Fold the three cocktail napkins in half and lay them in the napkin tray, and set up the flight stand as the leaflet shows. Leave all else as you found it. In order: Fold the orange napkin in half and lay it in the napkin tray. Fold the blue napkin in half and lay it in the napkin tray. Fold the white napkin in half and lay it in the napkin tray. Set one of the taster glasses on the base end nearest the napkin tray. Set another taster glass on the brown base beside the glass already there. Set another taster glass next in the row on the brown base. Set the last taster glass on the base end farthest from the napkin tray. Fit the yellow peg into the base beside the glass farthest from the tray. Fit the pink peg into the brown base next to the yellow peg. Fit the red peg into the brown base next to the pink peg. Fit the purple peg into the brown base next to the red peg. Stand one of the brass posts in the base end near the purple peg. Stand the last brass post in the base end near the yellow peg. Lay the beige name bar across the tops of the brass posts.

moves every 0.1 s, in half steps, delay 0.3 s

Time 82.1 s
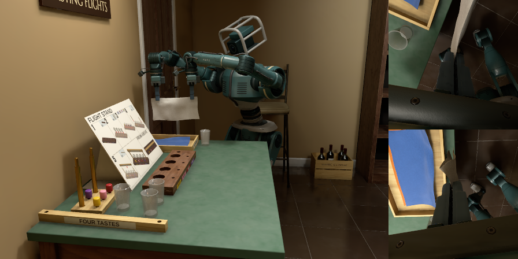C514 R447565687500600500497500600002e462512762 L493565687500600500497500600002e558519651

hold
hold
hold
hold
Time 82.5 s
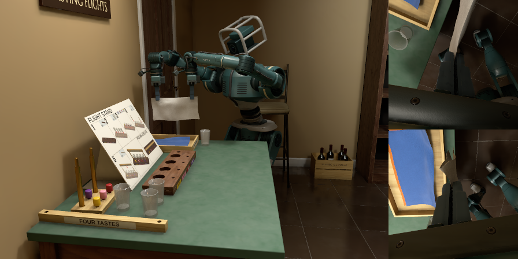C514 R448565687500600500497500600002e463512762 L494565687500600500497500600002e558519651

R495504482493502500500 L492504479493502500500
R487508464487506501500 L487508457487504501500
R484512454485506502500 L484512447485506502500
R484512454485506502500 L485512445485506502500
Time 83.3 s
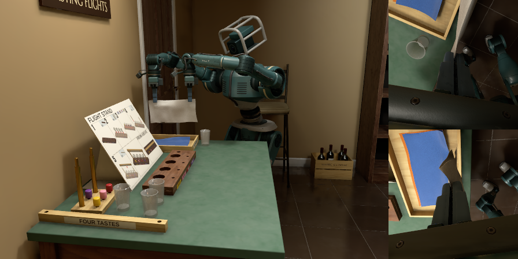C514 R445567679499600490500510600002e463515758 L491567677499600490501510600002e558520651

R484510457485506502500 L481510448485506502500e502496501
R484510457483506501500 L484510447485506502500
R483510456483508501500 L484508447482506503500
R483510456483508501500 L484510447482506503500
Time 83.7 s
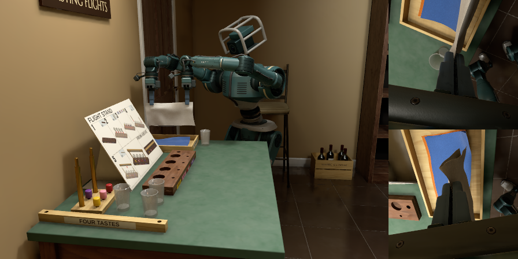C514 R442569670498598479505521598002e463518755 L487569666498598479506521597002e558520651

R485510455485506502500 L484510447483506501500
R484508457485506502500 L482508449485506502500
R484508454483506501500 L482508449485506502500
R483510456483508501500 L482510449485506502500
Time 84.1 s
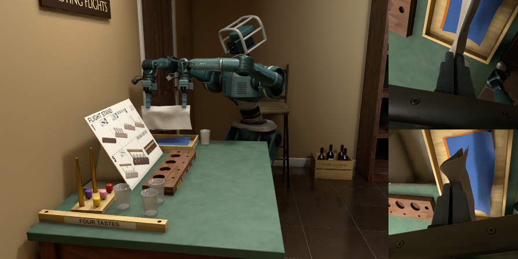C514 R438571661496595468510533594002e463522751 L484571655495594467510533594002e558520651

R483510456485508502500 L482510449483506501500
R484510457485506502500 L484510450485506502500
R490516468 L489516460489504503500
R493526477494502501500 L494524472e499508497
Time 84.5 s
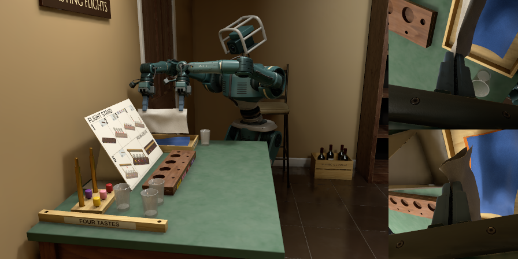C514 R435573651493590457514543589002e464526746 L480573644493590457513543589002e557522651

R496530481 L495530482
R496530483 L495528485
R497526489 L499526490
R500522496 L501522494
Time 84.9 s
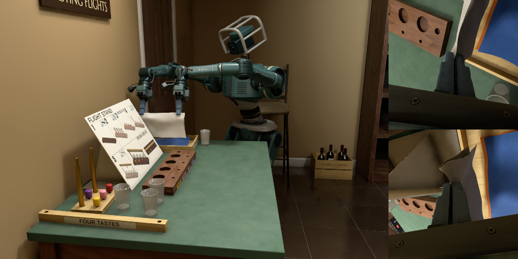C514 R433576644491587451516550585002e466530741 L478576636491587451515550585002e556524650

R500518500 L501520498
R500520500 L498520499
R498520499 L498520499
R498518499 L498518499
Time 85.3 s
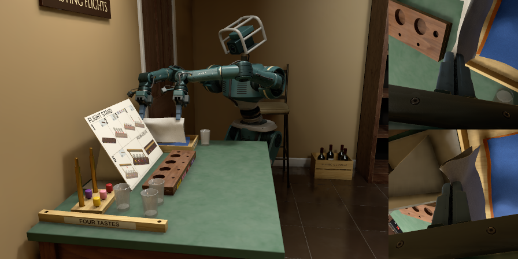C514 R432582642491586451516550585002e467534738 L478582634491586451515550585002e556527650

R498512499 L500510500
hold
hold
L500500500
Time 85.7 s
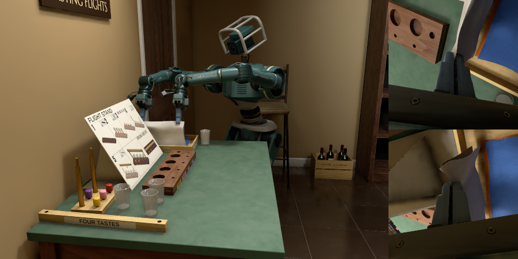C514 R432586642491586451516550585002e467536738 L477586633491586451516550585002e556529649

hold
hold
hold
hold
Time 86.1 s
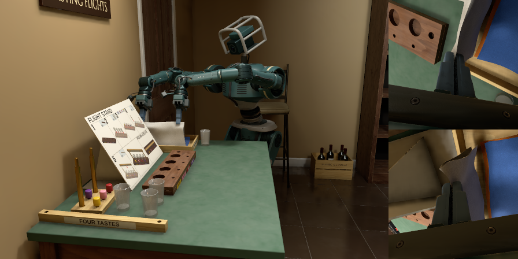C514 R432586642491586451516550585002e467537738 L477586633491586451515550585002e556529649

hold
hold
hold
hold
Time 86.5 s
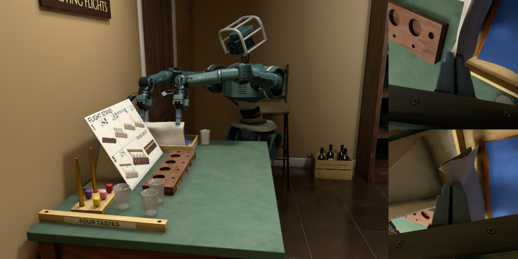C514 R432586642491586451516550585002e467537738 L477586633491587451515550585002e556529649

R502512501 L500514500
R502526501 L502528501501500498500
R503532514 L503534514
R505526527e475490532 L505528527
R506518532500500500500 L506522532
R507516530 L506518528
R507518526 L506518525e498498503
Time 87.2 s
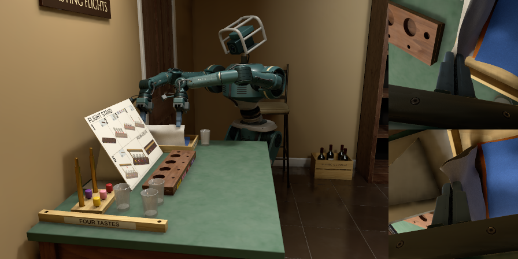C514 R433591642491587451516550585002e466538740 L478591634491587451516549585002e555532649

R503518525 L506516525
R503518525 L505518527
R504520524 L504522524
R505524522 L504524524
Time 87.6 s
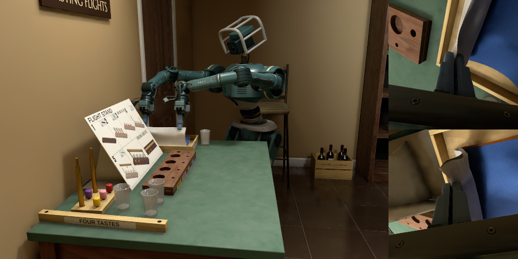C514 R434595649491587451516550585002e461535747 L479595640491587451516550585002e554532649

R505524522 L505522522
R505524522 L504524524
R504522524 L505524522
R504526524 L504526524
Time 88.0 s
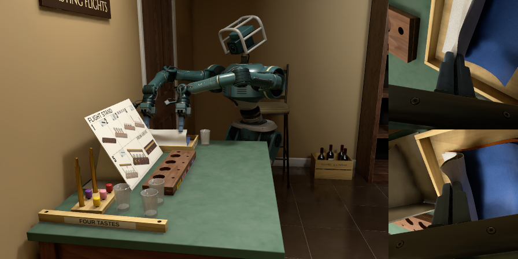C514 R434599654491587451516550585002e458535752 L480599645491587451516550585002e553534650

R504528524 L504526524
R506530525 L506528525
R504528524 L505528522
R504522519 L503522518
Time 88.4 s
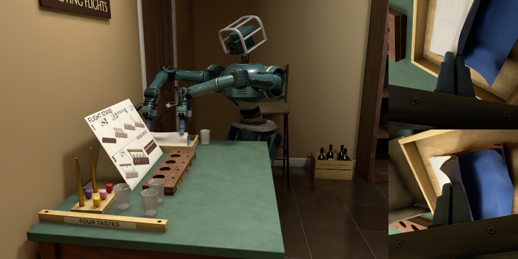C514 R435604659491587451516550585002e456536757 L481604650491587451516550585002e552536651

R503516511 L501516513
R502512508 L503514511
R502512508 L502512508
R500508507 L501508506
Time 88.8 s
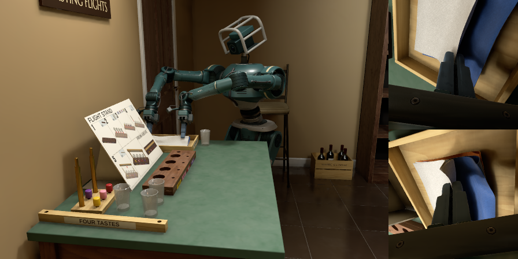C514 R436610663491587451516550585002e455537761 L481610655491587451516550585002e551539652

hold
R500500500
hold
R500500500500500500510 L500500500500500500510
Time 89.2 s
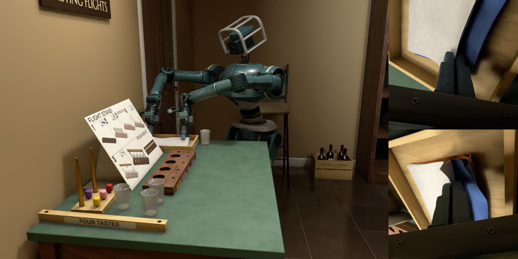C514 R437612665491587451516550585002e454537762 L482612657491587451516549585002e550540652

R500498500500500500507 L500498500498500499507
R498498499500500500514 L500496500498500499508e501490503
hold
R500498500502500501506 L500496500499500502508
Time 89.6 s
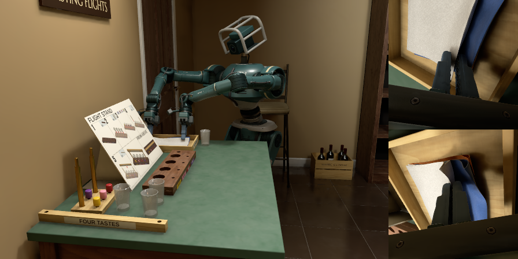C514 R437612665491587451516550585006e454537762 L482612657491587451516550585011e550540652

R502492501 L501492503
R501488506 L501488506500500500500
R502486508 L502486508
R503484511500500500503 L501484510500500500503
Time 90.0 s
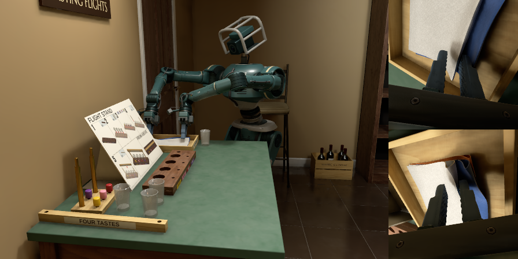C514 R437611665491587451516549585018e455537762 L482611657491586450516550585018e550539653

R503474511e500478512 L501474510
R503462511 L503464511
R503456511 L503458514
R501456513501500498507 L503456514503500499507
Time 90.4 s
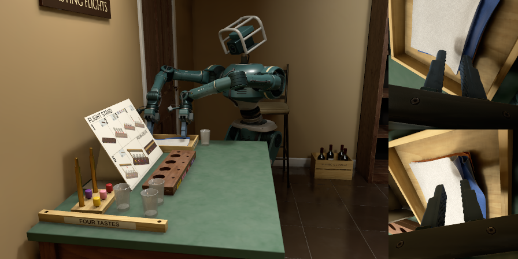C514 R437608667491587452516549586021e454535763 L482608658491586451516550585021e550537653

R503452511511500497500 L503450511511500497500
R504446509521500497507 L502446508522500495507
R503442507527500495500 L501442506528500494500e516478489
R503446507528500494500 L500446507527500495500e515480491
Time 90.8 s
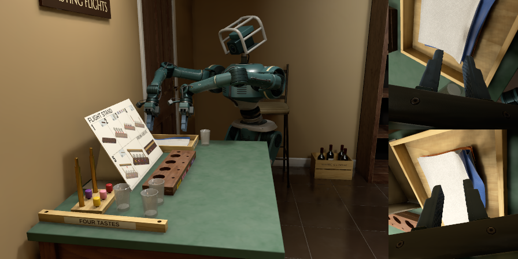C514 R437598670491588454516547587028e455529767 L483598662491588453516548586028e551532653

R502464504518498495500 L500466507518502497500
L501488503
hold
hold
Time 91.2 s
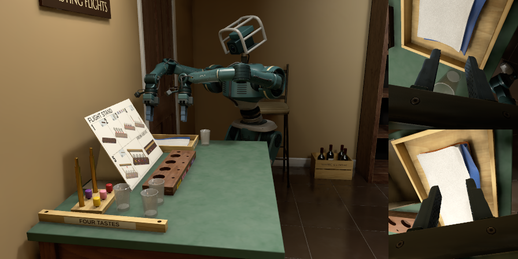C514 R438587671495595469517531593035e458524761 L483587663494595469518532593035e554528651

L534508488511498497513
L569514477522498495526
L587516470528498494500
L586516471528500494529e582514441
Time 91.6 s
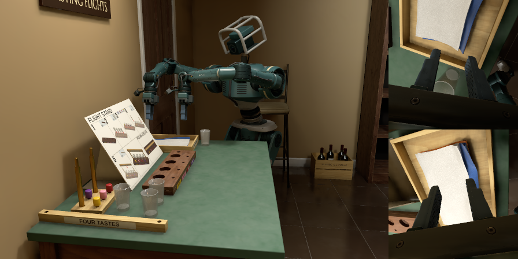C514 R438587671495595470517531594035e458524761 L483587663494595470518530593035e554529651

L585516473529500495500
L580514474527498495500
L550510484517498496500
L519504496507500497500
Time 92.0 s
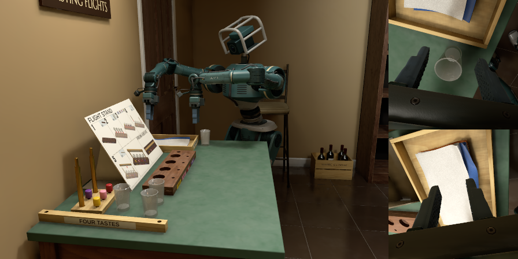C514 R438587671495595470517531594035e458524761 L501591657498599489518511598068e569532638

hold
hold
L500534500500500500497
L502564501
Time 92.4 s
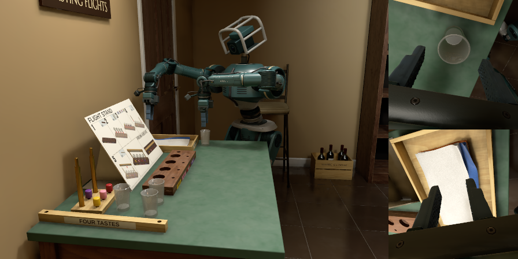C514 R438587671495595470517531594035e458524761 L510593655500600499518501598075e580535632

L502568501502500501496
L500550500502500501496
L500540500e494512501
L500536500
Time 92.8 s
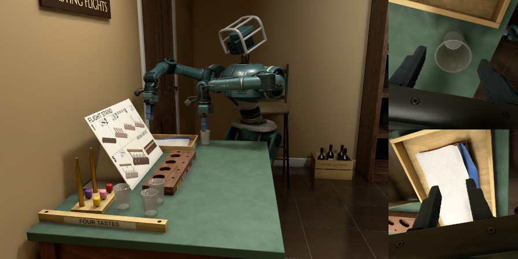C514 R438587671495595470517531594035e458524761 L510601655501600500518500598070e580538632

L498520499
L500508500
hold
hold
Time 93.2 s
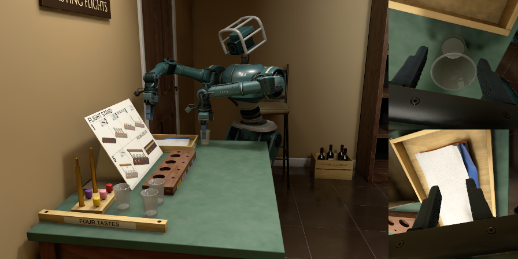C514 R438587671495595470517531594035e458525761 L510609655500600500518500598068e579542632

L500500500500500500497
hold
L500500500500500500497
hold
L500500500500500500497
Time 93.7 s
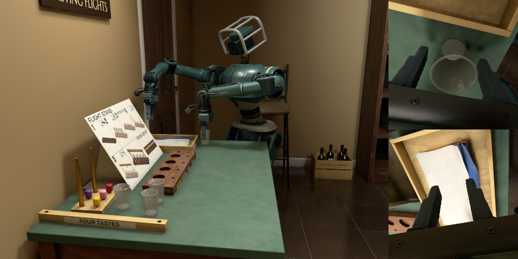C514 R438587671495595470517531594035e458525761 L510609655500600500518500598065e580542632

hold
L500500500500500500497
hold
L500500500500500500497
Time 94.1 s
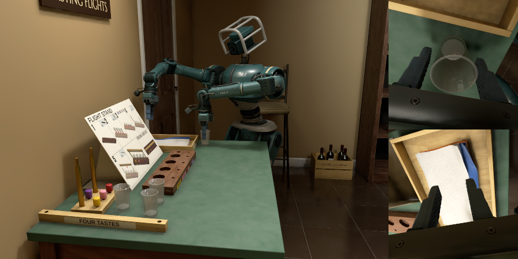C514 R438587671495595470517531594035e458525761 L510609655500600500518500598059e580542632

hold
L500500500500500500497
hold
hold
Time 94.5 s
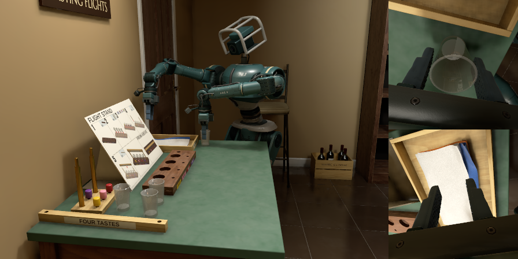C514 R438587671495595470517531594035e458525761 L510609655500600500518500598052e580542632

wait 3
L500484500
L499468502
L499458502
L502458501
L504450500
L506442499
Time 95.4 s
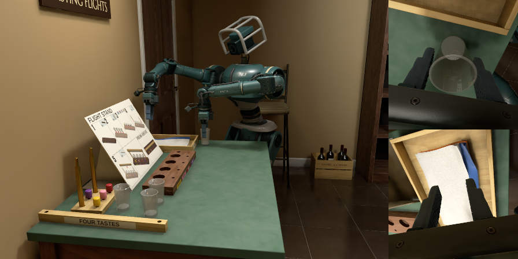C514 R438587671495595470517531594035e458525761 L510605655500600500518500598052e580540632

L507436500
L508436498
L508436498e511466502
L508440498e507466504
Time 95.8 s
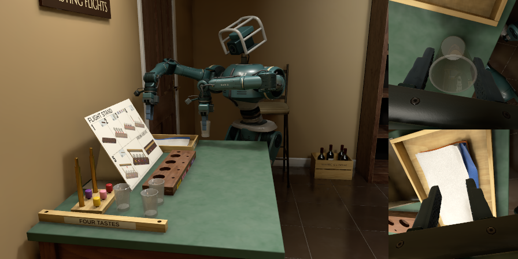C514 R438587671495595470517531594035e458525761 L511594655500600500518500598052e581535632

L504460500
hold
hold
hold
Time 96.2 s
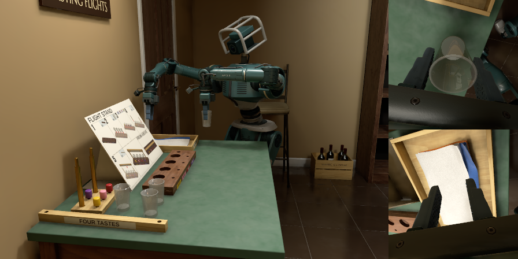C514 R438587671495595470517531594035e458524761 L512583655500600500518500598052e583530632

L500500500
hold
B498503498
B494508496
B489514493
B485520490
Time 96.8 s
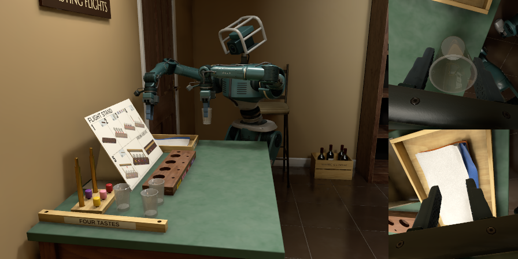C514 R438587671495595470517531594035e458524761 L512581655500600500518500598052e583529632

B481525487
B478530484
B475533482
B474536481
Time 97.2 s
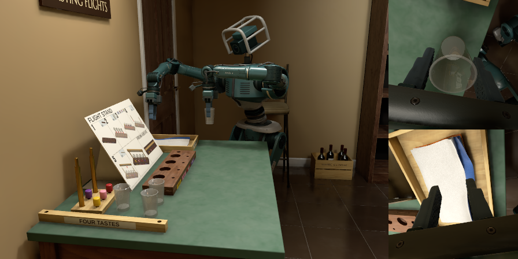C514 R443587673494595470519531593035e464524762 L517581655500600500520500598052e587529631

B473537481
B472538480
B472538480
B473537481
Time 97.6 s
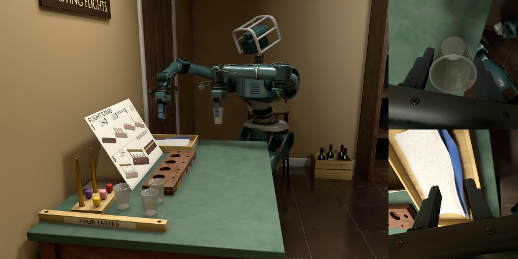C514 R455587677493595470524531592035e481524765 L529581655500600500525500597052e598529628

B475535482
B477531483
B479527485
B483522488
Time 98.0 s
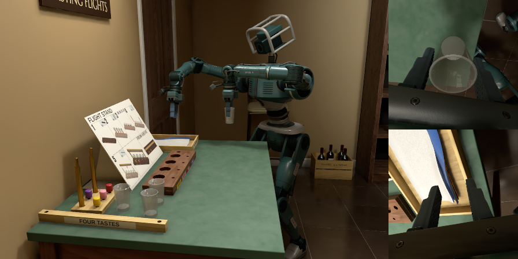C514 R471587680491595470529531591035e502524767 L542581655500600500530500595052e610529624

B487517491
B491512494
hold
B499503498
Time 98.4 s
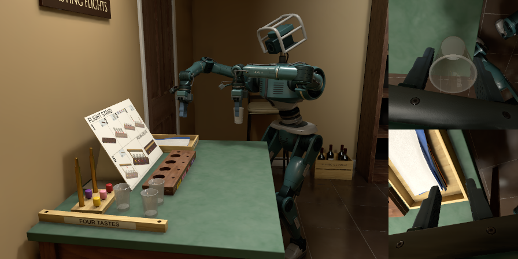C514 R482587683490595471533531589035e517524768 L553581654500600500534500594052e619529620

B500504497
B499508494
B497512491
B496516488
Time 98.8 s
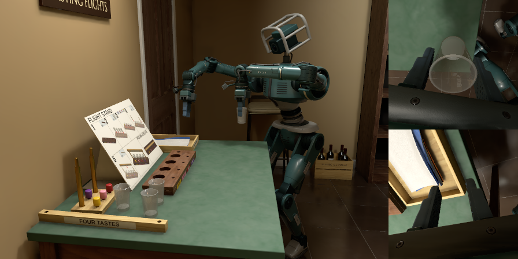C514 R485587683489595471534531589035e521524768 L556581654500600500535500594052e621529619

B496520486
B496523483
B496527481
B495529479
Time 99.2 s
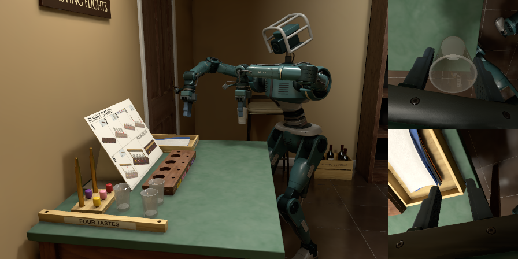C514 R487587684489595471536531588035e525524767 L557581653500600500538500593052e621529616

B495532477
B494534475
B494536473
B494538472
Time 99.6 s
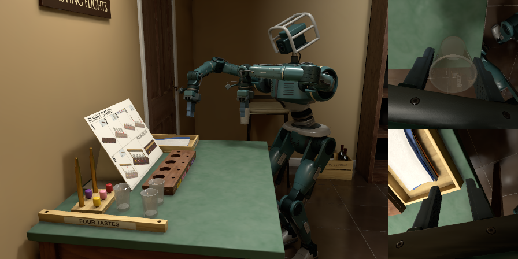C514 R492587684487595472541531586035e537524765 L560581648500600500543500590052e622529607

B494539472
R500500500 B493540471
B493540470
B493540470
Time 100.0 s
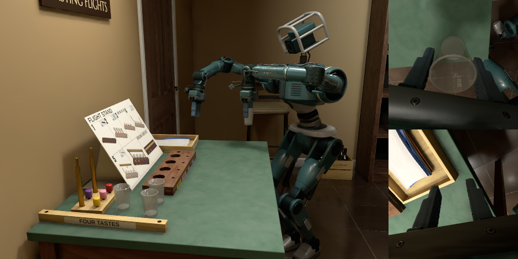C514 R498587684485595473547531583035e546524762 L563581644500600500549500587052e622529600

B494540471
B494540471
B494539472
B494537473
